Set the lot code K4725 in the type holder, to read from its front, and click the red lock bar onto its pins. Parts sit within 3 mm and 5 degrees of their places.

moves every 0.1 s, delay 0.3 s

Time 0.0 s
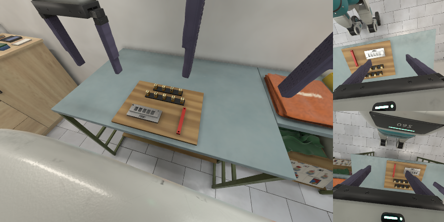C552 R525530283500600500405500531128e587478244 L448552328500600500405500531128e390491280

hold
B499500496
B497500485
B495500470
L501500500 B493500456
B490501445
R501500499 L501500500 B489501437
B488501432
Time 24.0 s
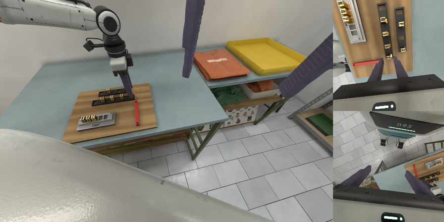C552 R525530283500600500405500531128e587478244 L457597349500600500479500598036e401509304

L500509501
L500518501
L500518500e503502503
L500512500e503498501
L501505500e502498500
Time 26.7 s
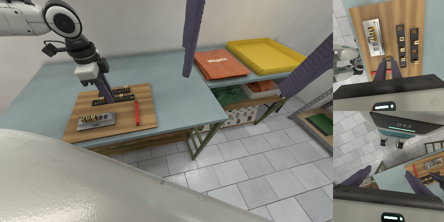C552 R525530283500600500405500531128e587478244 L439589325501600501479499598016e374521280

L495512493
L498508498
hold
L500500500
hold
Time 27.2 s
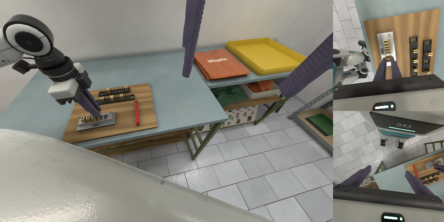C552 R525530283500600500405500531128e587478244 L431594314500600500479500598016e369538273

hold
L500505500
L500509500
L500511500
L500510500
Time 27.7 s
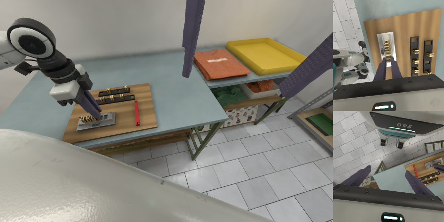C552 R525530283500600500405500531128e587478244 L431595314500600500479500598016e369538273

L500509500
L500507500
L500504500
hold
hold
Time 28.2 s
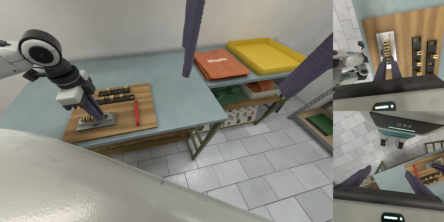C552 R525530283500600500405500531128e587478244 L431600314500600500479500598016e369540273

L500501500500500500510
hold
hold
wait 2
L500500500
L500496500500500500510
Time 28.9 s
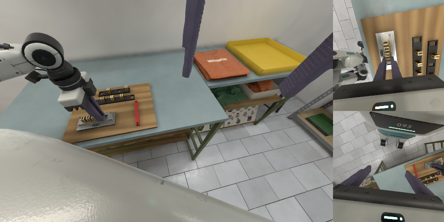C552 R525530283500600500405500531128e587478244 L431601314500600500479500598026e369540273

L500489500
L502484505
L505481512
L510484523e511458518
L516492535e520450526
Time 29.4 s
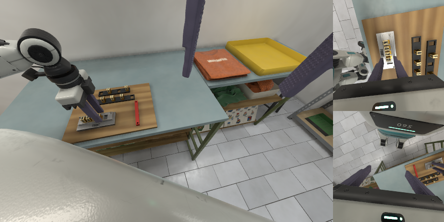C552 R525530283500600500405500531128e587478244 L431597315500600500479500598036e369537274

L519499542
L520500545
L519501543
L517504540
L514507531
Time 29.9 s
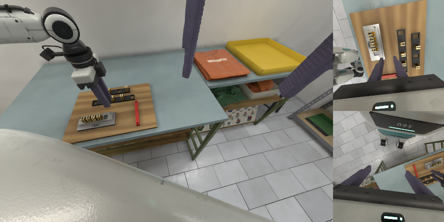C552 R525530283500600500405500531128e587478244 L440593334500600499479501598036e382512288

L507510516
L502509506
hold
hold
hold
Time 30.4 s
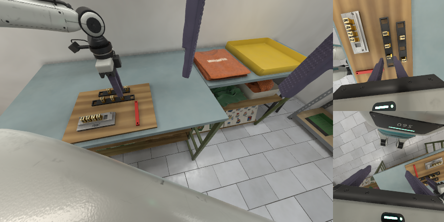C552 R525530283500600500405500531128e587478244 L446597347500600500479500598036e393508298

L500509501
L500518501
L500518500
L500512500
hold
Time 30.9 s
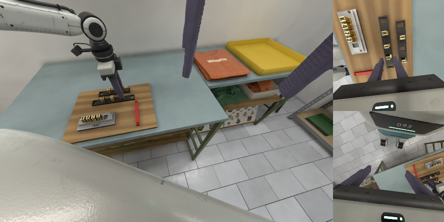C552 R525530283500600500405500531128e587478244 L446601347500600500479500598036e393509299

hold
L500500500
L500500500500500500464
hold
hold
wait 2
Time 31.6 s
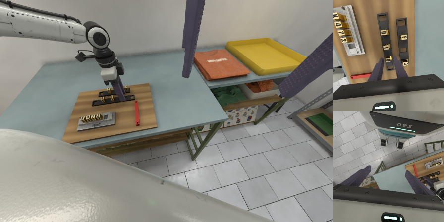C552 R525530283500600500405500531128e587478244 L446604347500600500479500598036e394510300

hold
L500496500
L500489500
L499480497
L498470493
L495470482
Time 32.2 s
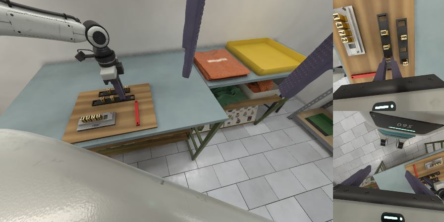C552 R525530283500600500405500531128e587478244 L446602347500600500479500598016e393509299

L489481466
L485492455e467518471
L485498452
L486502455
L487505459
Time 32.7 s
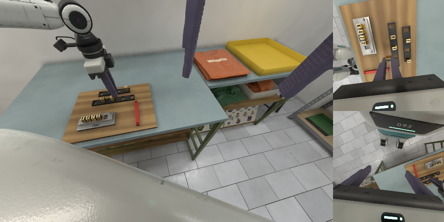C552 R525530283500600500405500531128e587478244 L442590336500600501479499598016e386508291

L490509469
L495512485
L499510496
L500505499
hold
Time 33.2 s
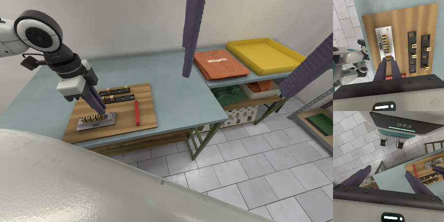C552 R525530283500600500405500531128e587478244 L436593316500600501479499598016e371528277

hold
hold
L500504500
L500509501
L500511500
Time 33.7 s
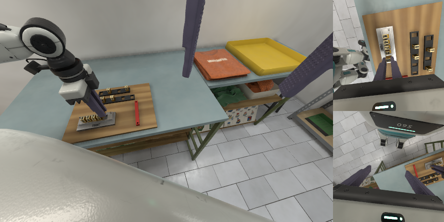C552 R525530283500600500405500531128e587478244 L436594315500600500479500598016e371528277

L500510500501500500500
L501509500
L500507500
L500504500
hold
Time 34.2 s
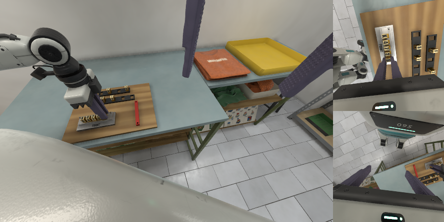C552 R525530283500600500405500531128e587478244 L436600316500600501479499598016e371529277

hold
L500501500500500500510
hold
hold
hold
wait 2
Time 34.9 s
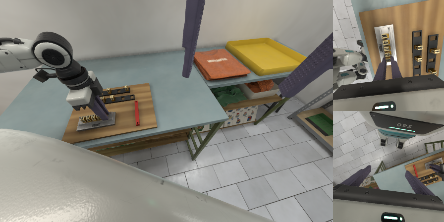C552 R525530283500600500405500531128e587478244 L436601316500600501479499598017e371529277

L500496501500500500514
L500489501
L501484501500496500500
L503484502500490500500
L506487505500485500500
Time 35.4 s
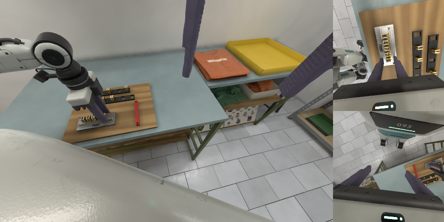C552 R525530283500600500405500531128e587478244 L436599316500600501479499598040e371528277

L509492509500483500500
L510496510500482500500e512479512
L511499510500481499500e511484511
L512500511500481499500e513483512
L512500511500482500500e514483513
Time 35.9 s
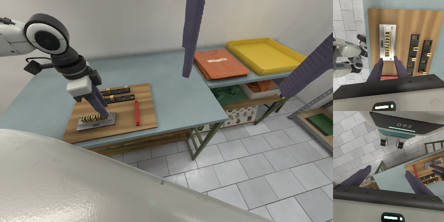C552 R525530283500600500405500531128e587478244 L438593318500600501460499591040e374521280

L512499511500482500500e514485512
L512500511500482499500e513486510
L512500511500482499500e513487510
L511500511500482500500e513489510
L511500512501482500500
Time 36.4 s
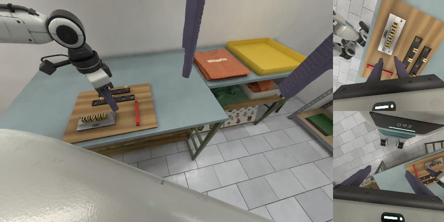C552 R525530283500600500405500531128e587477244 L445593324499600500428499569040e383509288

L512500511501482499500
L512500511500482499500
L511500511500482500500
L512500511500482500500
L512500510500482500500
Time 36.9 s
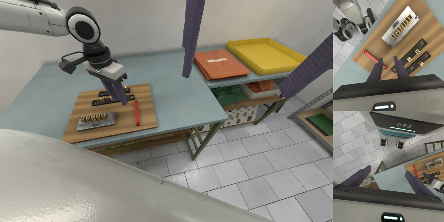C552 R525530283500600500405500532128e587478244 L451593330500600501410499543040e390505292

L512500511501482500500
L511501511501481499500
L511503511500481499500
L510505510500482500500
L509508508500486500500
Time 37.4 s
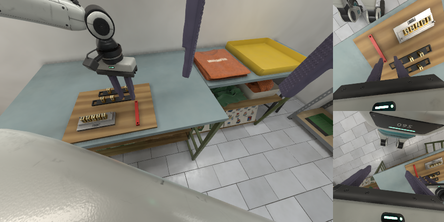C552 R525530283500600500405500531128e587477244 L458593336499600500400499509040e399500298

L505511505500491500500
L502510502500496500500
hold
hold
hold
